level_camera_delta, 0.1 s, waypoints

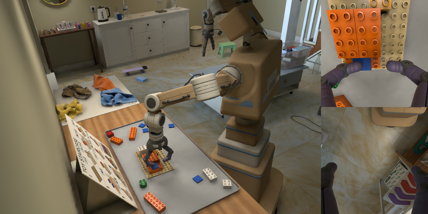R 278 542 1652, 0 100 0, -57 0 -82, 126, tips 0 -74 146, 0 74 147. L -69 775 851, -1 100 0, 92 1 38, 37, tips 0 27 130, 0 -27 132. Base. Camera 814, -4 50 87, 100 8 0

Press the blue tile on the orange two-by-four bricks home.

R500500501500500500500i500500500 L501495500500501499501t500500500i500500501 B500500499
